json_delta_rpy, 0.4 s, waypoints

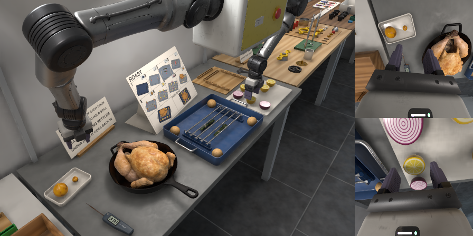R 89 -371 71, 0 0 -100, 2 -100 0, 70. L 266 533 230, 30 -6 -95, -22 -98 -1, 50. Base. Camera -490 858 875, 54 -60 -60, -74 -67 0

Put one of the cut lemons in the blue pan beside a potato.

{"right": {"position": {"x": 0.1, "y": -0.2, "z": -36.0}, "rotation": {"roll": 0.0, "pitch": 0.0, "yaw": -0.1}}, "left": {"position": {"x": 0.0, "y": -0.3, "z": 0.0}, "rotation": {"roll": 0.1, "pitch": 0.6, "yaw": -0.4}}}
